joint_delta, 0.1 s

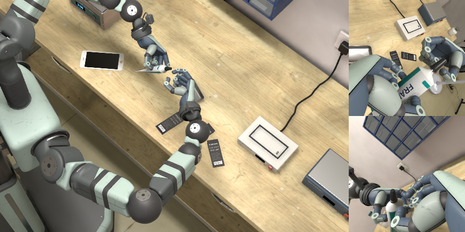R joints 134 62 35 105 -31 -39 29, 473 -138 303, -38 92 11, 91 40 -15, 10, tips 14 23 90, 15 56 92, 5 37 62, -9 34 56. L joints 120 27 81 95 29 -33 40, 455 -100 280, -50 -84 -22, -71 25 66, 19, tips 13 -16 92, 15 -57 91, 5 -38 53, -8 -36 46. Torso joints 615. Camera -31 -900 1794, 26 38 -89, 85 -52 3

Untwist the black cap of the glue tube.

R657540448602705610526499t500500500i500500500m500500500r500500500 L565502487584547649541485t500493497i501509497m500500500r500501500
